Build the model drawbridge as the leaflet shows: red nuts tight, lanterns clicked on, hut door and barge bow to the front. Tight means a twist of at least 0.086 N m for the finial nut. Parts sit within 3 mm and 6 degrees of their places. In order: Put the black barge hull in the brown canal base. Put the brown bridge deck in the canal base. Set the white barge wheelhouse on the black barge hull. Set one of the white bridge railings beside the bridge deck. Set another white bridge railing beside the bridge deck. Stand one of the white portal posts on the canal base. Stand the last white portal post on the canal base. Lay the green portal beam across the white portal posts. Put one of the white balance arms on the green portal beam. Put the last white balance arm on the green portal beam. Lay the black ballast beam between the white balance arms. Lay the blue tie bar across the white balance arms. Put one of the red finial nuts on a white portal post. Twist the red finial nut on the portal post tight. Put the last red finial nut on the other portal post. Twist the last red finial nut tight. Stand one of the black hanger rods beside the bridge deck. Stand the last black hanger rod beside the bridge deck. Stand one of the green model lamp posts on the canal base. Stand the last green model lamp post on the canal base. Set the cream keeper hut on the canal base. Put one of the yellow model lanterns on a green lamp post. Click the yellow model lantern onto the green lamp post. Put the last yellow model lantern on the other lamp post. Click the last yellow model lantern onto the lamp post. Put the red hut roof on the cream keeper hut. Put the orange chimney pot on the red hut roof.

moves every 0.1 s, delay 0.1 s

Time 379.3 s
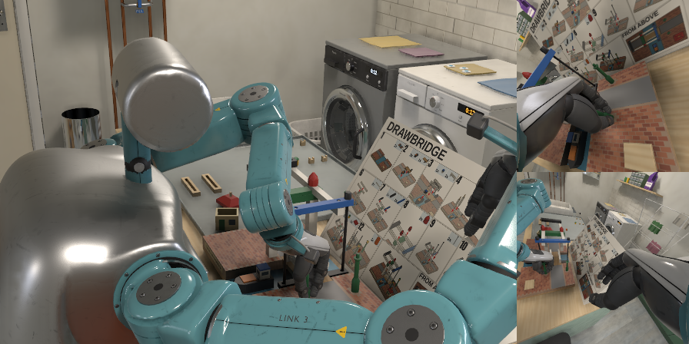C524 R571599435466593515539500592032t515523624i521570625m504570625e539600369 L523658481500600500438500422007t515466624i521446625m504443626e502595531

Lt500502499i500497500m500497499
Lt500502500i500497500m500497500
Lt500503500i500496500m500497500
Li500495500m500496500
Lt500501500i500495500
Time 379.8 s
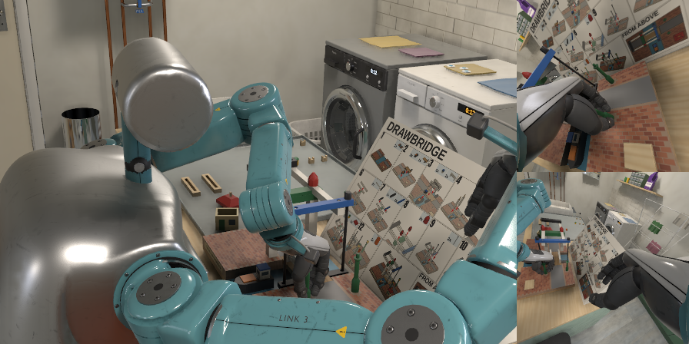C524 R571599435466593515539500592032t515523624i521570625m504570625e539600369 L523658481500600500438500422014t515469624i521442625m504439626e502595531

hold
L500495500t500503501i500495501m500497500
L500484500m500497500
L500476500e494483502
L500473500t500501500i500499500e490475500
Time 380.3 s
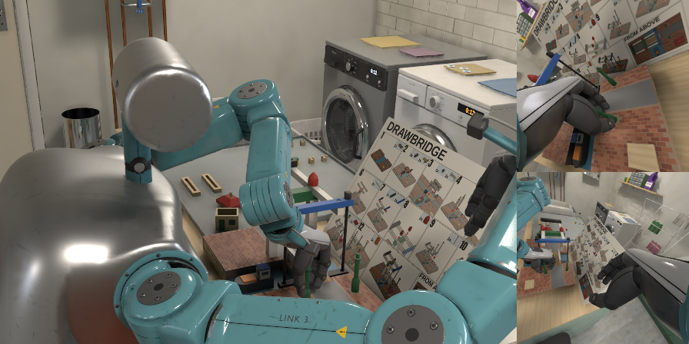C524 R571599435466593515539500592032t515523624i521570625m504570625e539600369 L523653481500600500438500422023t515472625i521435626m504434625e502593532

L500472500e487470499
L500472500e485469498
L500468500e481466498
L500462500e477464497
L500456503500501500500e472463499
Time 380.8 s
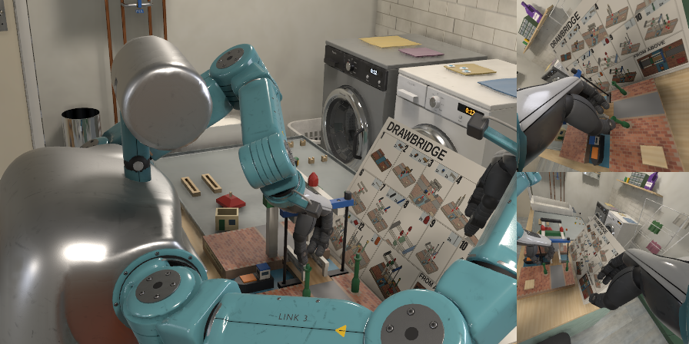C524 R571599435466593515539500592032t515523624i521570625m504570625e539600369 L523637481500600500438500422024t515473625i521434626m504434626e494577531

L499452507500502500500e473470506
L496457518499506500500
L494470534500512500500
L492485546500515500500
L490495550500517500500
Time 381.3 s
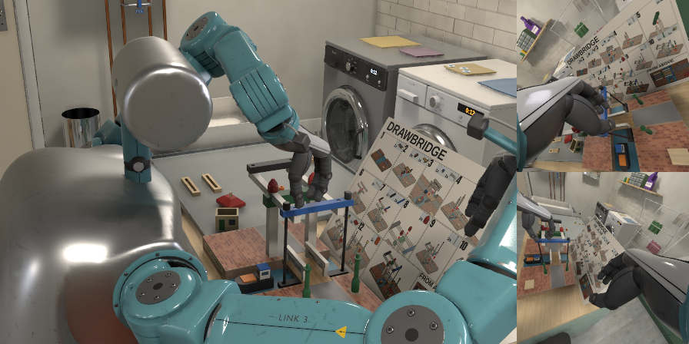C524 R571599435466593515539500592032t515523624i521570625m504570625e539600369 L522616492500600500428500431024t515473625i521434626m504434626e481565540

L490499551500517500500
L490500552500517500500e464522556
L490501552500517501500e459526553
L490500551501518500500e457531547
L490500551501518500500e454534541
